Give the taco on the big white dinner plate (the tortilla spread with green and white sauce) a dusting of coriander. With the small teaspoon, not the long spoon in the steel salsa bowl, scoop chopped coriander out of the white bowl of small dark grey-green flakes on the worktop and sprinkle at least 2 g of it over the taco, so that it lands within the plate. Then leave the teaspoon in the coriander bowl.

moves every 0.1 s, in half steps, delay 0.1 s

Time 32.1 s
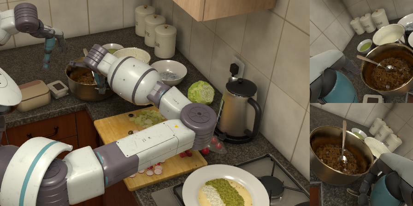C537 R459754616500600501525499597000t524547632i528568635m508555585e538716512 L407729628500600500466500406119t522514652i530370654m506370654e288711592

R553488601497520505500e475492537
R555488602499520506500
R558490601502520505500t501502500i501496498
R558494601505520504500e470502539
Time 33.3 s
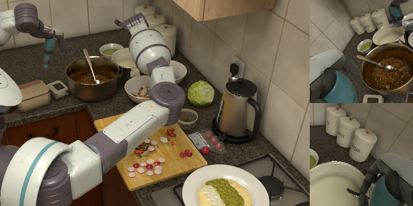C537 R494752676482598509562504579000t524547633i528568635m508555585e516716538 L407729628500600500466500406119t522514652i530370654m506370654e288711592

R551540565516518517500
R537536542514512511500
R518520522511506505500
R506512505505504503500e504504495
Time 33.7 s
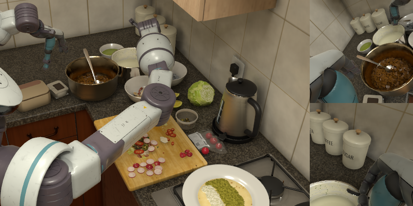C537 R503758689472594520569506572000t525546633i528567635m508555585e509722544 L407729628500600500466500406119t522514652i530370654m506370654e288711592

hold
hold
R506496501506500505500
R512482497513502515500
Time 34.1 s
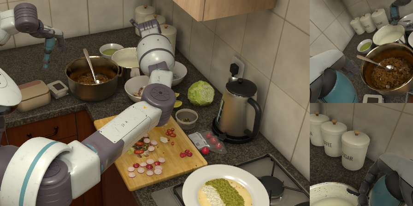C537 R503758689471593522570505571000t525546633i528567635m508555585e509722544 L407729628500600500466500406119t522514652i530370654m506370654e288711592

R522478495518508522500 L502500501
R528484493520516523500
R526494493519520520500
R522502495516520517500
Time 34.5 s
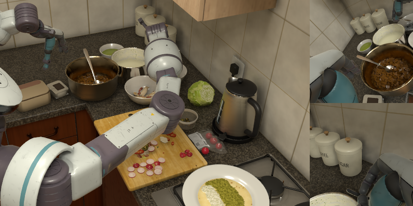C537 R507754689461585536575507566000t525547633i528567635m508555585e516725538 L407729628500600500466500406119t522514652i530370654m506370654e288711592

R514504498511512510500 L499502502
hold
hold
hold
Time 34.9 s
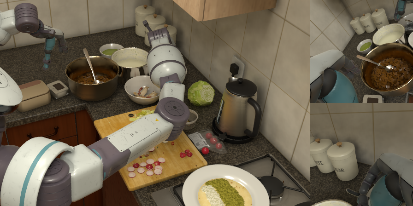C537 R510754689459580544579507561000t525547633i528567635m508555585e520729534 L407729629500600500466500406119t522514652i530370654m506370654e288711592

R514508507502508510500
R529520514504516520500
R532536511507516523500e501524494
R526544506510512520500e509530486
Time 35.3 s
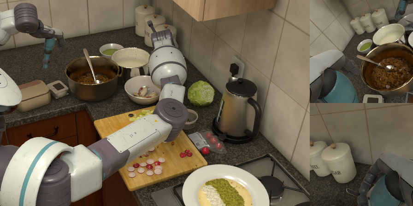C537 R514758691454574549582515555000t525547633i528567635m508555585e519732534 L407729628500600500466500406119t522514652i530370654m506370654e288711592

R518544500509508513500
R507540495506504505500
R505530489498502495500
R506522487488504488500
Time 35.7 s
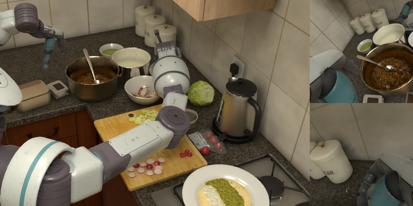C537 R516765690452569554583517553000t525547633i528567635m508555585e520737532 L407729628500600500466500406119t522514652i530370654m506370654e288711592

R503516488480506481500
R501518489476508477500
R504514487480508477500
R509512482486508478500
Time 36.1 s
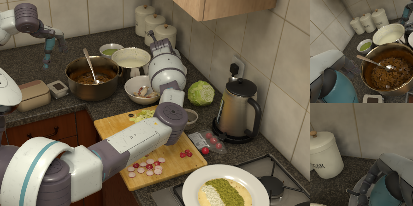C537 R518769688464581546588512547000t525547633i528567635m508555585e519734534 L407729628500600500466500406119t522514652i530370654m506370654e288711592

R511512481484506479500e494480508
R510510485477504478500e481472522 L501498498
R503508488471502477500e466470534
R503510490466502479500e451470545
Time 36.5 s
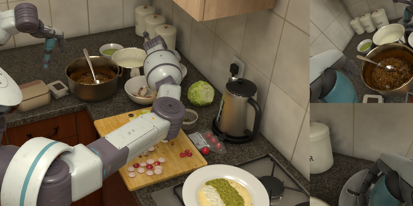C537 R520772683479591536591504542000t525547633i528567635m508555585e517730536 L407729628500600500466500406119t522514652i530370654m506370654e288711592

R503506493463500480500e440468551
R503506493463500480500
R503500495465500481500
R502496496469500481500
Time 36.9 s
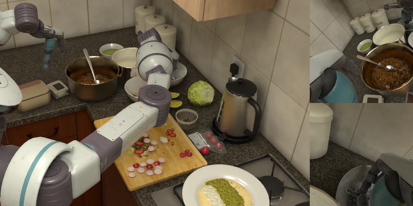C537 R522774681493599512591502541000t525547633i528567635m508555585e506724546 L407729628500600500466500406119t522514652i530370654m506370654e288711592

R501488498473500482500
R497480501475500483500
R496470505481500484500
R493460505485500484500
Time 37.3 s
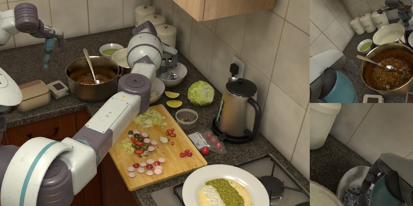C537 R522771680504600493591499541000t525547633i528567635m508555585e489720556 L407729628500600500466500406119t522514652i530370654m506370654e288711592

R498448495492498485500 L500500500
R501440485497494488500
R513448464499492493500
R513458451502492496500e609476444 L504500497
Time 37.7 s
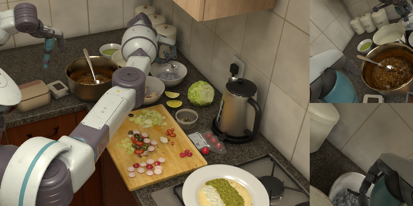C537 R522760678514598488590493544000t525547633i528567635m508555585e485715557 L407729629501600500466500406119t522514652i530370654m506370654e288711592

R511470432501492498500e621482430
R503482415501490498500e623486415 L500500500
R501494401500490500500
R501490392501492503500
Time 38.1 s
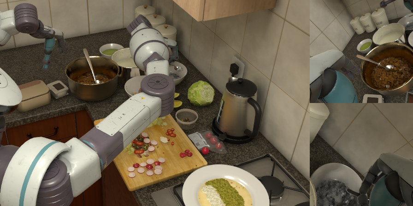C537 R524754660518598491586488550000t525547633i528567635m508555585e515710538 L407729629501600500466500406119t522514652i530370654m506370654e287710592

R500498385498494504500
R502498385498492504500e586500406
R504500386496492503500e577498406
R508502384496492505500e569500403 Le500498500
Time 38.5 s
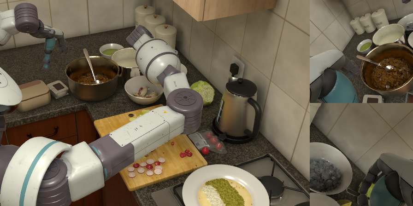C537 R524754639519598493583488554000t525547633i528567635m508555585e530711523 L407729628501600500466500406119t522514652i530370654m506370654e288711592

R508500384496492505500e563504402
R510498383497492505500e557500396 Le500492500
R509508380496492505500e552510396
R511498385498492504500e545498393
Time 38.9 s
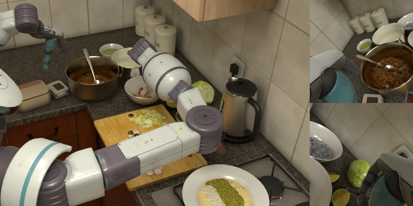C537 R526755615518598493580490559000t525547633i528567635m508555585e544712502 L407729628500600500466500406119t522514652i530370654m506370654e288711592

R510508383496492505500
R512502384497492505500
R513508382497492505500
R514504384498494504500
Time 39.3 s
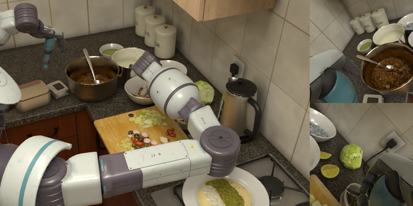C537 R528756591516598493576492564000t525547633i528567635m508555585e553713479 L407729628500600500466500406119t522514652i530370654m506370654e287710592

R512502384498494504500
R512504384497492505500
R513506382497492505500
R513506382497494505500
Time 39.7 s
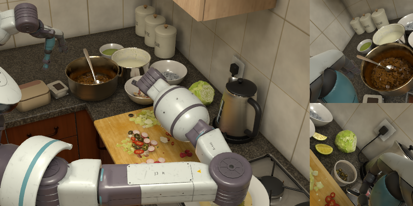C537 R531756567515599494573493568000t525547633i528567635m508555585e557715453 L407729628501600500466500406119t522514652i530370654m506370654e287710592

R515506383499494506500
R515504383500494509500
R515504383502494510500e468506347
R516502384504492511500e454514342 Le503506499
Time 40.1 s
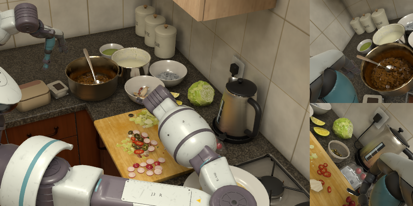C537 R534758543511599495570496572000t525547633i528567635m508555585e555716424 L407729628501600500466500406119t522514652i530370654m506370654e287710592

R519500392506492512500e443516343
R520492403510492516500e434520352
R522488413514494522500
R523480425518494527500
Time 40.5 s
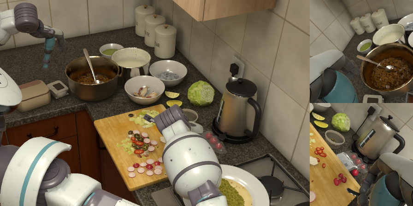C537 R537757522502600501566498575000t525547633i528567635m508555585e544719392 L407729628501600500466500406119t522514652i530370654m506370654e287710592

R523474434521494530500
R523472442524496534500
R522474451524496534500e437534432
R524476456524496534500e447536448
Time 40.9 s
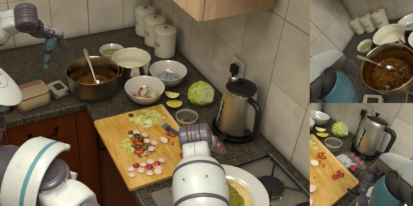C537 R541751508478596518563500578000t525547633i528567635m508555585e525726366 L407729628501600500466500406119t522514652i530370654m506370654e287710592

R521476461524494534500e457538461 Le498502499
R519478465521494535500e464536469
R518480471522492533500e475534483
R518488471522492533500e477540487
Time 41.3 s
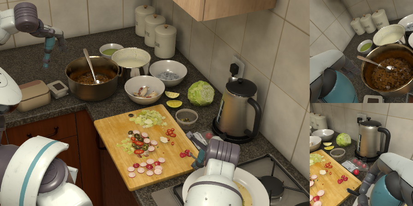C537 R544747502458586529560502580000t525547633i528567635m508555585e518732360 L407729628501600500466500406119t522514652i530370654m506370654e287710592

R519486474522492533500e486540497
R520488476519490534500e491538500
R520492476517490533500
R522492477517490535500
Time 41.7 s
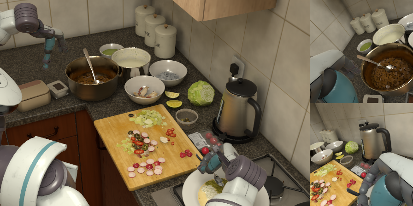C537 R547743497437568538553502585000t525547633i528567635m508555585e515740358 L407729628500600500466500406119t522514652i530370654m506370654e288711592

R526494479515488534500
R527494480515486534500
R529496481512486535500e517526524
R529498481512486535500e521518526
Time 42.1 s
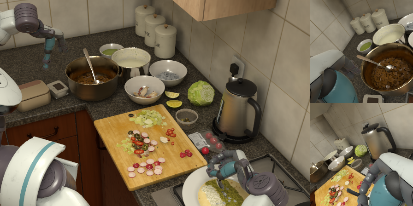C537 R552741492420547538545504589000t525547633i528567635m508555585e516745361 L407729628500600500466500406119t522514652i530370654m506370654e288711592

R528498484511486532500e520512523
R524498487508488529500e520508523
R518500491506490521500
R509500495
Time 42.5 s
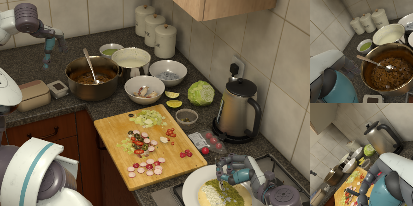C537 R557739489409525533535506593000t525547633i528567635m508555585e520748366 L407729628500600500466500406119t522514652i530370654m506370654e288711592

hold
hold
hold
R486492524496502494500
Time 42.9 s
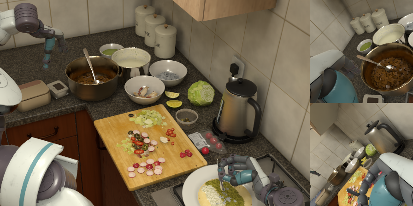C537 R557739488408523531534507594000t525547633i528567635m508555585e521749367 L407729628500600500466500406119t522514652i530370654m506370654e288711592

R471484550494502488500
R459476576493502483500
R455474589493504479500e529474523
R452476599493504479500e537470534
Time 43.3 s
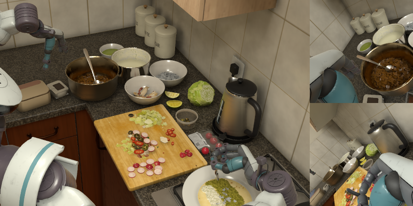C537 R550736502412535531536507593000t525547633i528567635m508555585e526743370 L407729628500600500466500406119t522514652i530370654m506370654e288711592

R454480600494504481500e540464537
R457486603493506483500e544460546
R458492604492506485500e544462550
R460498605494506486500
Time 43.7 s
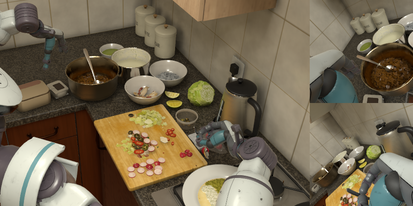C537 R542733521417546531539508592000t525547633i528567635m508555585e532737377 L407729628500600500466500406119t522514652i530370654m506370654e288711592

R464502607494506488500
R466506608496508489500
R467504609495508491500
R470504608495508491500
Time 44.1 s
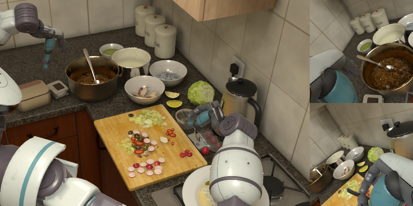C537 R535734543422554532542509590000t525547633i528567635m508555585e542728390 L407729628500600500466500406119t522514652i530370654m506370654e288711592

R472504609495508491500
R472504609495506491500
R473504611495506491500
R475506610495508493500
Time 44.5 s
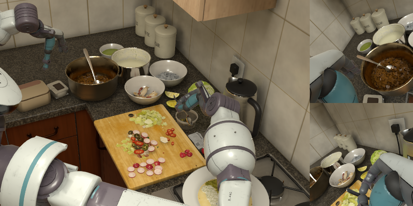C537 R529735566426559531546510588000t525547633i528567635m508555585e551719409 L407729628500600500466500406119t522514652i530370654m506370654e288710592

R475506610496508494500
R477504611496508494500e515464607
R477504611496508494500e511460610
R479502612496508494500e506460607
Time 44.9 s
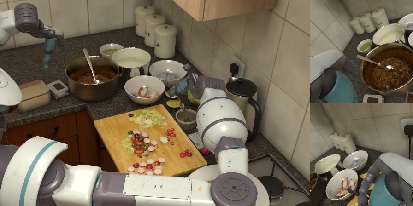C537 R524736589430563532550512586000t525547633i528567635m508555585e556712431 L407729628500600500466500406119t522514652i530370654m506370654e288711592

R480506610496508494500e500462611
R482504611496508494500
R483504612496508494500
R483506612496506494500
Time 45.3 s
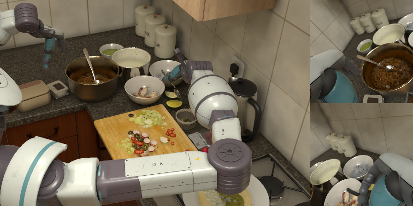C537 R519737612433567533553513584000t525547633i528567635m508555585e556704455 L407729628500600500466500406119t522514652i530370654m506370654e288711592

R483506612495506496500e476474613
R485504613497508496500e470472612
R487504614497508496500e464474611
R488504612497508496500
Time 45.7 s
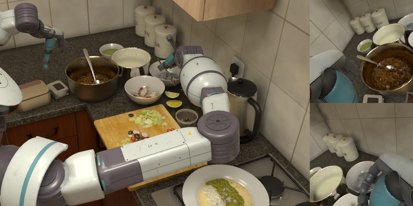C537 R516738636436569533556514581000t525547633i528567635m508555585e551699479 L407729628500600500466500406119t522514652i530370654m506370654e288711592

R488508612
R491514611499506497500e451502605
R491520609499508497500e446502603
R494528608498508499500e440512600
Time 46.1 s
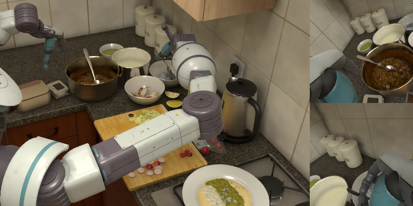C537 R513740659437571533559515579000t525547633i528567635m508555585e542698502 L407729628500600500466500406119t522514652i530370654m506370654e288711592

R495536607e435524602
R499542604501506498500e431536602
R499542598501508498500e427536596
R500538578
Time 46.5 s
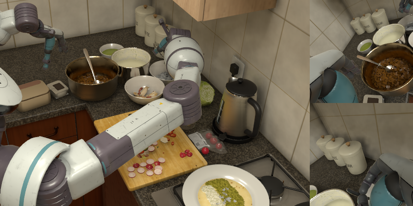C537 R512747681438571534561516578000t525547633i528567635m508555585e529703524 L407729628500600500466500406119t522514652i530370654m506370654e288711592

R502524556
R504512529501504498500
hold
hold
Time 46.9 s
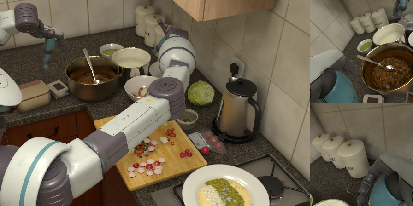C537 R511752691439571534563517576000t525547633i528567635m508555585e517710536 L407729629500600500466500406119t522514652i530370654m506370654e288711592

hold
R502500501
hold
R503514499502500501500
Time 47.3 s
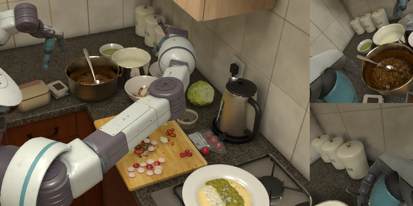C537 R512752691440572535563516576000t525547633i528567635m508555585e517710536 L407729628500600500466500406119t522514652i530370654m506370654e288711592

R506536496503498504500
R508552493502496505500
R507554495504498506500
R507542495505500504500
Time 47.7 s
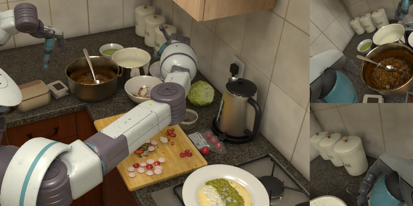C537 R513759690437570535562516577000t525547633i528567635m508555585e518714536 L407729628500600500466500406119t522514652i530370654m506370654e288711592

R509530491
R511520487498502495500e509492491
R511516486494506486500
R508512488489508477500
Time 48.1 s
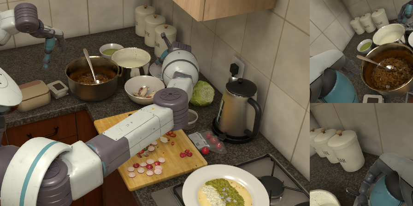C537 R515766688439570536563515576000t525547633i528567635m508555585e521718534 L407729628500600500466500406119t522514652i530370654m506370654e288711592

R505518489485508471500
R504518491486508469500
R508514488488508470500
R512510488487506472500
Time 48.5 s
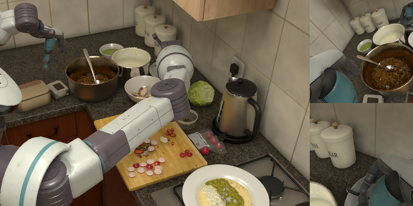C537 R518770685459585532570508571000t525547633i528567635m508555585e519707534 L407729628500600500466500406119t522514652i530370654m506370654e288711592

R512508488483504472500e473464518
R508508493478502472500e462466528
R504506495475500470500
R504506497473500469500
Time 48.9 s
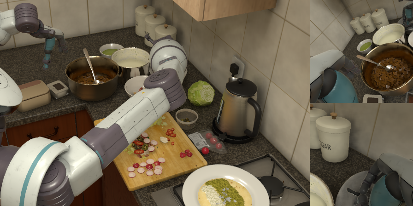C537 R520772683475594522573503569000t525547633i528567635m508555585e515702537 L407729628500600500466500406119t522514652i530370654m506370654e288711592

R504506495473500469500
R504504495474500472500
R502500496474500472500
R500492500476500473500
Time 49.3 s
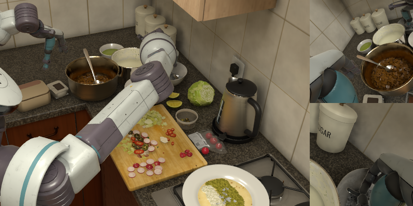C537 R522773681494600504573501568000t525547633i528567635m508555585e504700545 L407729628500600500466500406119t522514652i530370654m506370654e288711592

R496480503481500475500e450514534 Le500500500
R494472504485500480500e464514523 Le501500498
R495466502491500482500e474506516
R499454497494498484500e489480504
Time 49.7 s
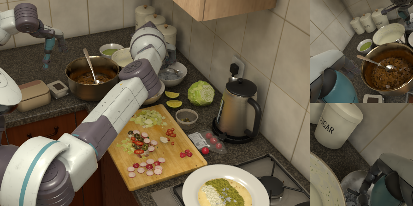C537 R522768681512599491573497568000t525547633i528567635m508555585e493702552 L407729628500600500466500406119t522514652i530370654m506370654e288711592

R503444488500498487500e511460486
R509440471502498492500e538444467 Le500492500
R515452447503498495500e564438446
R519464425502498496500e580434427
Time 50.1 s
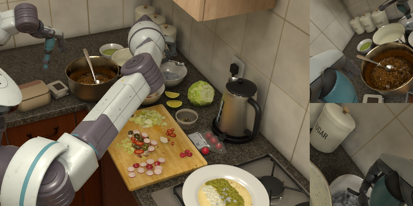C537 R524758677519598492572492569000t525547633i528567635m508555585e497695549 L407729629500600500466500406119t522514652i530370654m506370654e288711592

R513484404501496498500e588440416
R506490396
R501498392e587476407
R502496390e585492408
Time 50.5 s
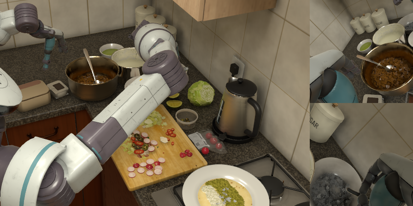C537 R526754657522597494570489571000t525547633i528567635m508555585e514682532 L407729628500600500466500406119t522514652i530370654m506370654e287710592

R508498388498498504500e576490408
R510502387e572502406
R510500387e571516403
R512504388496500503500e564518404
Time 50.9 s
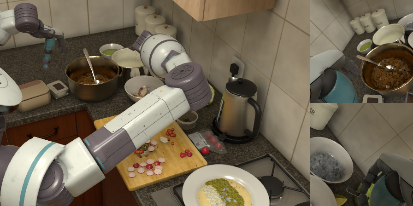C537 R527754634521598495569489571000t525547633i528567635m508555585e531680512 L407729628501600500466500406119t522514652i530370654m506370654e287710592

R514502389496498503500e554506402
R515504387e553520399
R516502385496500505500e554542397
R517504386496500505500e545536397
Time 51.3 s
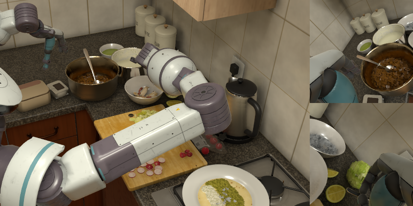C537 R530755610521598495568490572000t525547633i528567635m508555585e544684491 L407729628501600500466500406119t522514652i530370654m506370654e287710592

R517506386
R515506387496498503500e534542394
R515504387496498505500e531556390
R517506386e524552387
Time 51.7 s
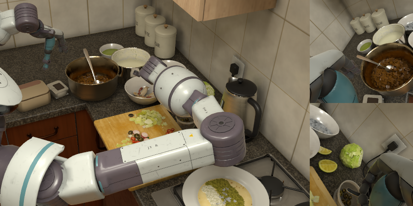C537 R533755586519598494568492573000t525547633i528567635m508555585e552692468 L407729628501600500466500406119t522514652i530370654m506370654e287710592

R520506385497500505500e515544383
R517506386
R517506386497500505500
R517506386497500505500
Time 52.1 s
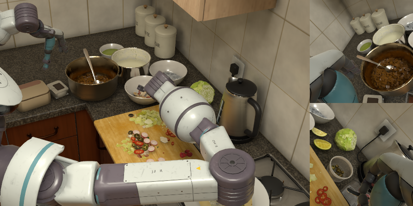C537 R536756563516598494567493574000t525547633i528567635m508555585e556703443 L407729628501600500466500406119t522514652i530370654m506370654e287710592

R520506385498500508500
R522506386500500509500
R522506386502498510500
R520500394505498513500
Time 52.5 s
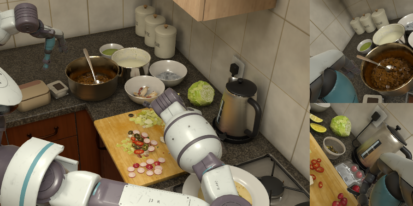C537 R540758539511599495567496574000t525547633i528567635m508555585e553716416 L407729628501600500466500406119t522514652i530370654m506370654e287710592

R519492409511496519500e445560380
R519484429515496523500e444552391
R517478446519496529500e447546412
R516476457520496532500e452548430
